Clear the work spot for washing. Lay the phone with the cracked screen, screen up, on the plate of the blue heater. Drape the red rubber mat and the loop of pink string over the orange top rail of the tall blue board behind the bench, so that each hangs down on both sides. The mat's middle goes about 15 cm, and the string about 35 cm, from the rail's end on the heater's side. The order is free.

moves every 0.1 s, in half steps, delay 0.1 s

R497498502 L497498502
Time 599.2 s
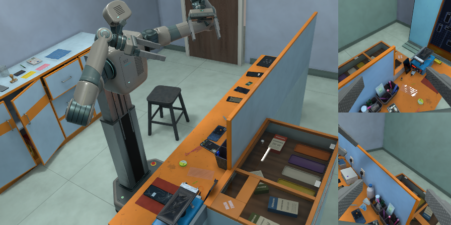C536 R473650577589544516518499402128e386670503 L529667639510560421403487479128e544684750

R501508494501502502500
R510526482500504504500
R522550464502508506500
R533574448501510509500
R541590434502514511500
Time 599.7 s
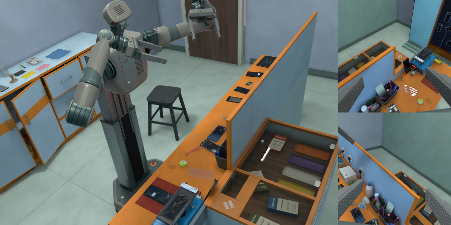C536 R475654574588546514516499401128e385672502 L529667639510560421403487479128e544684750

R546600426503516512500
R547602425503516512500
R546604426503516512500
R544604427503516512500
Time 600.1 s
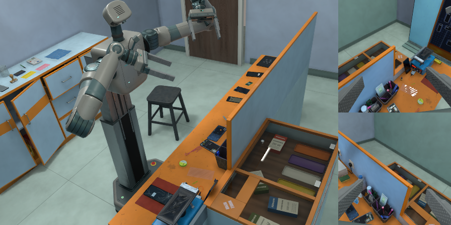C536 R483671562585551508508502400128e383684501 L529667639510561421403487479128e544684750

R542606428502518515500e491550501
R534610431502518515500
R525616435502518515500
R512622440502518515500
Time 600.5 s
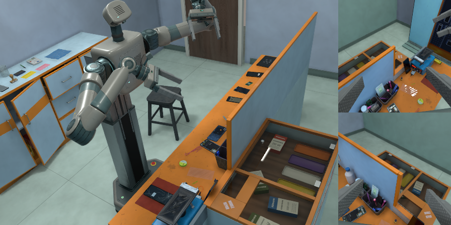C536 R491692548580560500496505400128e380696502 L529667639510561421403487479128e544684751

R502624447502520515500
R491628452502520515500
R480630461504520517496
R469630465504518517500e466542510
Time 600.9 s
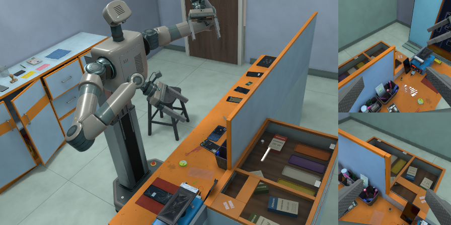C536 R492712539575566493486506401128e376703503 L529667639510561421403487479128e544684751

R458628472504518517500e458534508
R450626477504518514500
R443624484504518514500
R437622490502518515500
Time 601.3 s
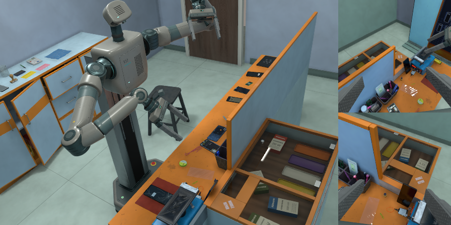C536 R485737533566574487473506404124e366711505 L529667639510561421403487479128e544684750

R433620495502516515496
R430620497502516515500
R426618499504516514500
R423616502504516514500e454522517
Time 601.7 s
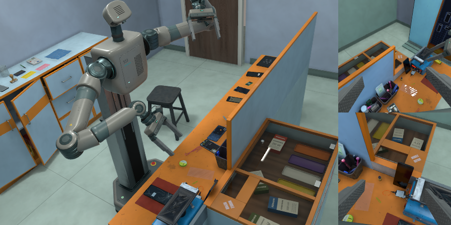C536 R474759532558579482463505407120e358717508 L529667639509561421403487479128e544684750

R422614504504516514500e456520516
R421614503502516515500e460520516
R421614503502516515496e464524518
R424614503501516513500e467526519
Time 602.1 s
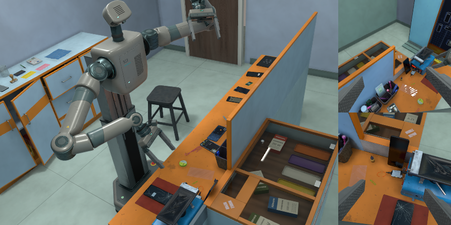C536 R461779532549584478454504411120e350720511 L529667639509561421403487479128e544684750

R426614502503516512500
R433614502503514512500
R442614499502512511500
R458614498501510509500
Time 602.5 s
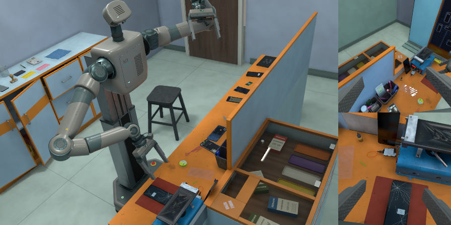C536 R449799532541588476446502416116e345725514 L529667639509561421403487479128e544684750

R474614493502508506500
R492610491500504504500e516548518
R507606489
R514592489
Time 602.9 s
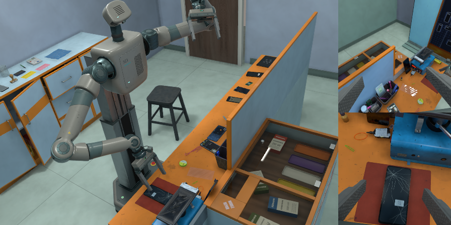C536 R444817531536590475442500418116e345731517 L529667639510561421403487479128e544684750

R512572490
R508546495
hold
hold
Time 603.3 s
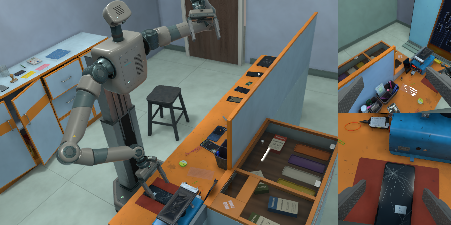C536 R447832529536590475443500418116e348739520 L529667639510561421403487479128e544684750

R498498501
L498498501
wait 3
R497496502
hold
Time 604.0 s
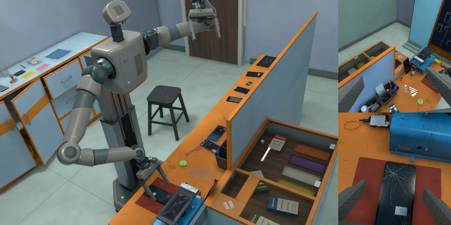C536 R447832529536590475443500418116e348739520 L529667639510561421403487479128e544684750

hold
hold
R497500499500500500487
R497504499
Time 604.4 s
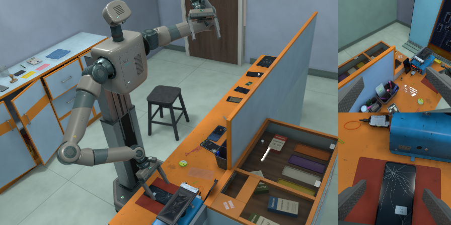C536 R447832529536590475443500418111e348739520 L529667639510561421403487479128e544684750

R494508499
R494510499
R492510498500502500500
R492510498
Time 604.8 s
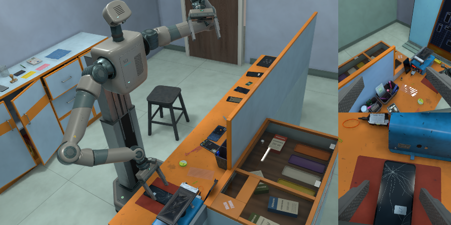C536 R446834529536590475443500418103e348739521 L529667639510561421403487479128e544684750

R493510497
R493510497
R493512497
R493512497
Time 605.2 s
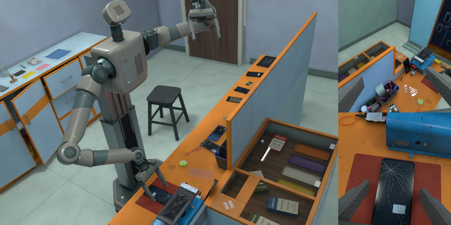C536 R445835528536590474442500419103e348740521 L529667639510561421403487479128e544684750

R494512499
R496510500
R496510500
R498510501
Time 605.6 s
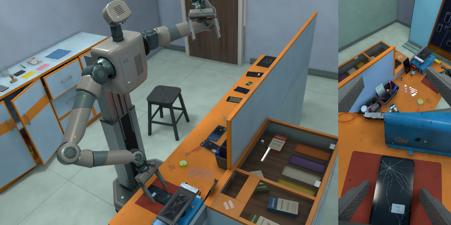C536 R444838528536590474442500419103e347741522 L529667639510561421403487479128e544684750

R498512501
R499510503
R498510501
R498498501
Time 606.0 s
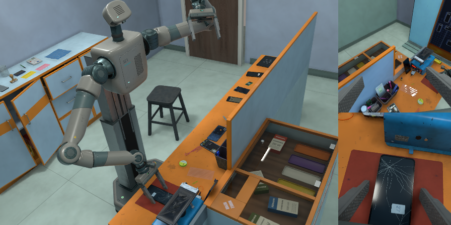C536 R444839528536590474442500419103e347741522 L529667639510561421403487479128e544684750

hold
hold
hold
hold
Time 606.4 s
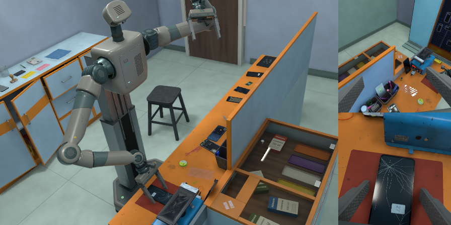C536 R444839528536590475442500419103e347741522 L529667638510561421403487479128e544684750

hold
hold
R500498500500500500490
R498498501500500500460
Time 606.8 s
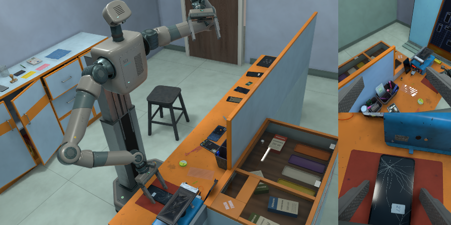C536 R444839528536590474442500419100e347741522 L529667639510561421403487479128e544684750

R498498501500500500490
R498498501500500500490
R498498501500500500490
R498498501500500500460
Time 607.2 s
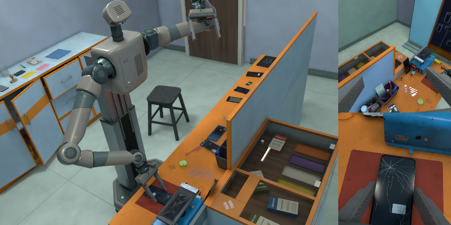C536 R444839528536590475442500419078e347741522 L529667639510561421403487479128e544684750

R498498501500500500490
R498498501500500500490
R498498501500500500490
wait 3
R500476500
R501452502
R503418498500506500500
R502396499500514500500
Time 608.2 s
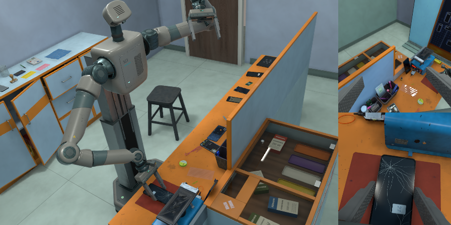C536 R445833528536590474441500419079e346739521 L529667638510561421403487479128e544684750

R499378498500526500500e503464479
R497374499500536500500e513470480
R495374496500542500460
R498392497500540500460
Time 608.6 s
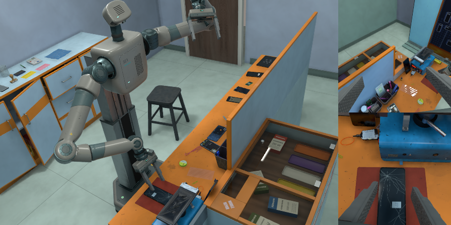C536 R445811527530590468427500431068e347733517 L529667639510561421403487479128e544684750

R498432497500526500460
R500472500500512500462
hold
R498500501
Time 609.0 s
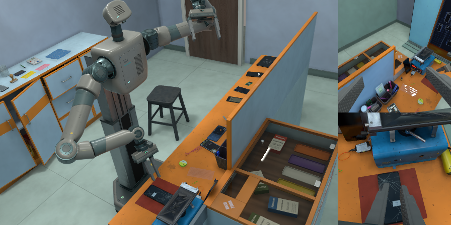C536 R445803527527590465420501440008e349732516 L529667639509561421403487479128e544684750

R498498501500500500519
R498506501500496500500
R499520503500492500540
R499542503500482500540
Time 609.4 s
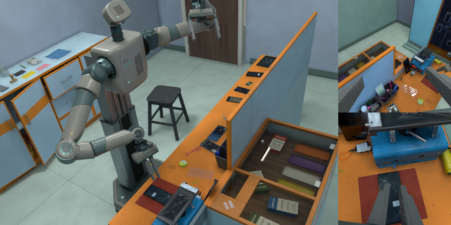C536 R445804527527590466421501439049e349732516 L529667639510561421403487479128e544684750

R499564503500474500540
R498582501500468500540
R499594503500466500527
R499594503499470498500
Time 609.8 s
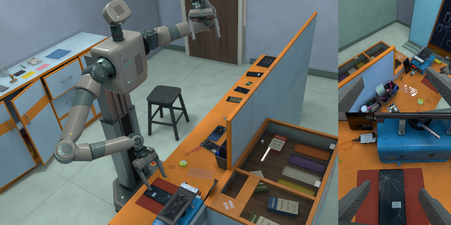C536 R445817527532590471432500426115e346734518 L529667639510561421403487479128e544684750

R500592504500478500500e503526512
R499578503500486500500e507526512
R498560501e511522510
R498536501
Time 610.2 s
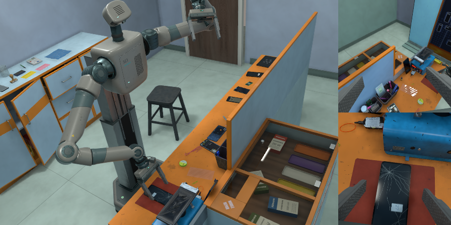C536 R445832527535590474441500419115e347738520 L529667639510561421403487479128e544684750

hold
R498504501
hold
hold
R498498501499500498488
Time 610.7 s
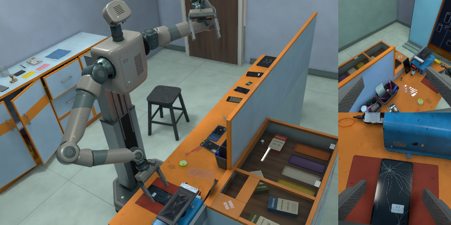C536 R445834527535590474441500419115e347739521 L529667639510561421403487479128e544684750

R498502501
R497506502
R497510502
R498510504
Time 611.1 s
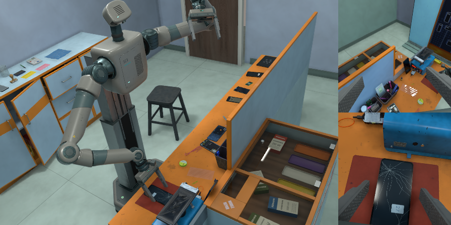C536 R445835527536590474441500419103e347740521 L529667639510561421403487479128e544684750

R499510503
R498510501
R498510501
R498510501
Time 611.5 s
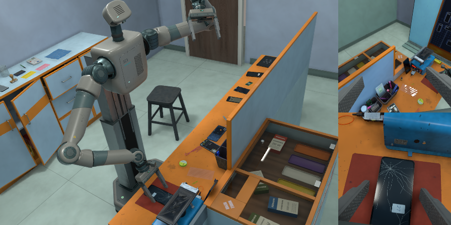C536 R445837527536590474441500419103e347741522 L529667639510561421403487479128e544684750

R498508501
R498510501
R498510501
R499510503
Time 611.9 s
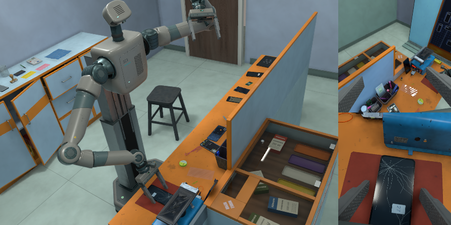C536 R445839527536590474441500419103e347742523 L529667639510561421403487479128e544684750

R498498501
hold
hold
hold
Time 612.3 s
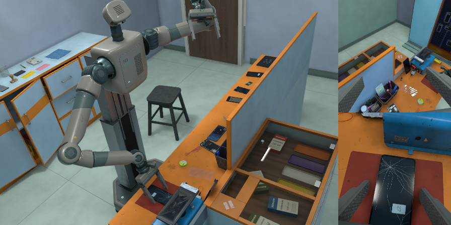C536 R445839527536590474441500419103e347742523 L529667639510561421403487479128e544684750

hold
hold
hold
R498498501500500500460
R498498501500500500460
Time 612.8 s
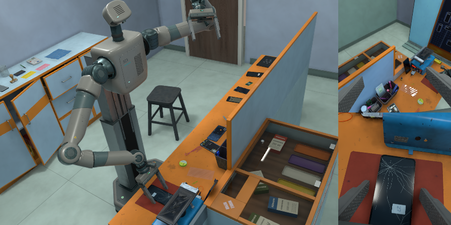C536 R445839527536590474441500419103e347742523 L529667639510561421403487479128e544684750

R498498501500500500490
R498498501500500500490
R498498501500500500460
R498498501500500500460
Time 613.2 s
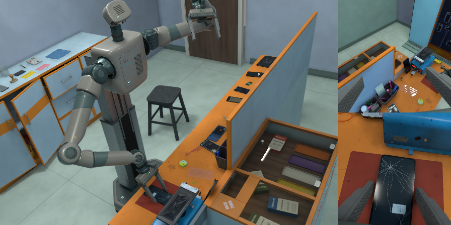C536 R445839527536590474441500419079e347742523 L529667639510561421403487479128e544684750

R498498501500500500490
R498498501500500500490
R498498501500500500490
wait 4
R500478500
R500452500
R502418499498506501500
R502396499498514501500
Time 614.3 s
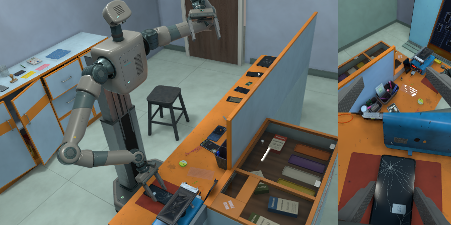C536 R445836527536590474441500419078e347741522 L529667638510561421403487479128e544684750

R500380500500526500500e506468480
R497372499500534500500e513472480
R498372497500542500500e523480481
R498376494500546500500e533490484
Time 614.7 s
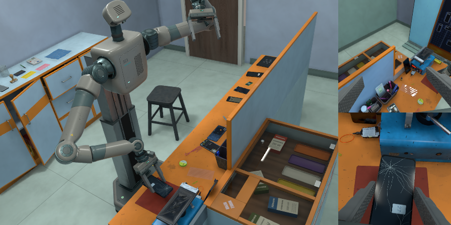C536 R445814527531590469429500430078e348734518 L529667639510561421403487479128e544684750

R503390486500548500500e544498487
R508406479499548498500
R510426467500548500500
R515440460500546500500
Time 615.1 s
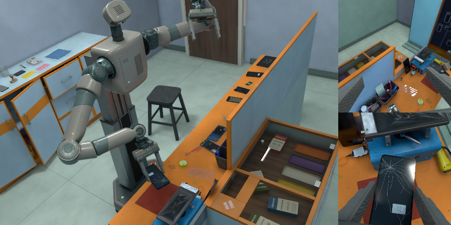C536 R446796524521590462412500452078e355734516 L529667639510561421403487479128e544684750

R518454450498546501500
R522464446498546501500e565502490
R525476442499548498500e565486483
R527482438499548498500e565468475
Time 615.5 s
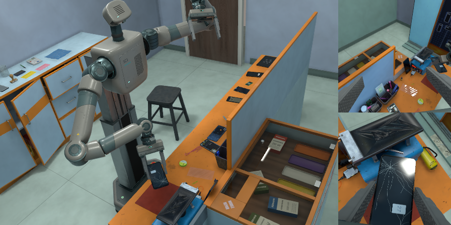C536 R449789517511590458403500475078e363735515 L529667639510561421403487479128e544684750

R529490434499546498500e565462475
R530494431500546500500e566458477
R530498429500546500500e565464483
R530500429500546500500e566472489
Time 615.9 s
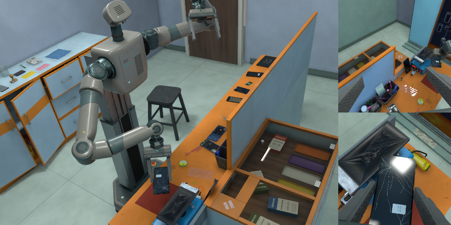C536 R454787505498590456400500504078e374729511 L529667639510561421403487479128e544684750

R530500429499546498500e567476493
R532500430497546499500e567484498
R532500430497546499500
R533506432499544498500e574492505
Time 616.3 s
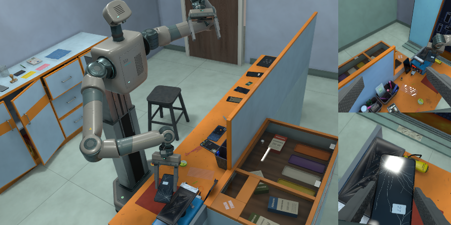C536 R460788491484590459406500535078e388725509 L529667639510561421403487479128e544684751

R533516436499540498500e573488506
R532528446499532498500e570494510
R528536461
R519540478
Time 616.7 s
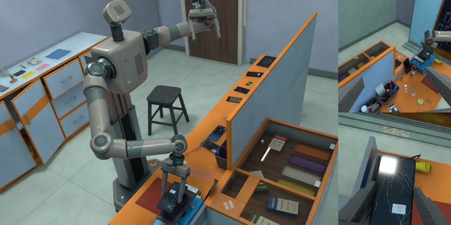C536 R466791481476590464416499555078e397723510 L529667639510561421403487479128e544683751

R511526491
hold
hold
R498498501500500500500
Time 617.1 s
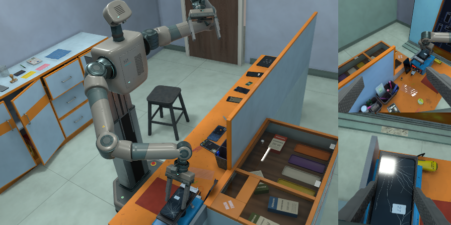C536 R469796478475590464418500557078e401725512 L529667639510561421403487479128e544683751

R498498501
hold
hold
R497500502
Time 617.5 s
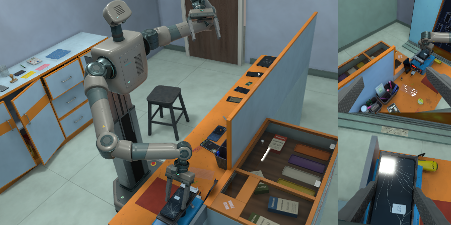C536 R469797478475590464418500557078e401725512 L529667639510561421403487479128e544684751

R497504502
R497506502
R497508502
R498506501
